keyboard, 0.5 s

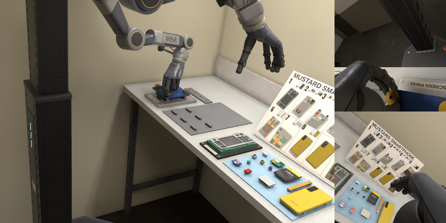R 280 298 991, 0 100 0, 86 0 52, 96, tips 15 -12 123, 21 106 124, 4 106 125, -13 107 122, -28 104 102. L 67 619 1549, 0 100 0, 36 0 93, 17, tips 14 -31 124, 24 -62 125, 6 -63 126, -10 -43 56, -22 -42 51. Base. Camera 679, 4 42 91, 99 -10 0

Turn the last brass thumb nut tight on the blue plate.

R> s1 L> f1 e32 x15 thumb 2 3 1 index 0 -1 1 middle 0 -1 2
